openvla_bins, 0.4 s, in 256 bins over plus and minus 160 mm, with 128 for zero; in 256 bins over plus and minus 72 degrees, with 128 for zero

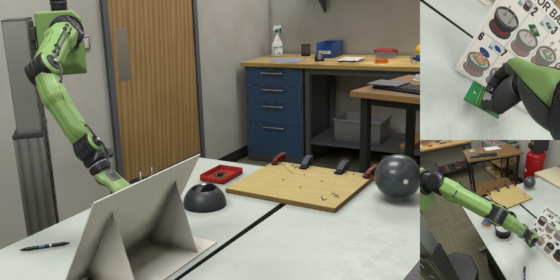R -257 218 1678, 6 97 24, 81 9 -58, 18, tips 15 30 124, 21 63 125, 4 64 125, -13 58 122. Base. Camera 1446, -5 -97 -25

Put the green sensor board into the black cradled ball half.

126 97 120 128 128 128 10 128 128 128 128 128 128 128 128 128 128 128 128 128 128 128
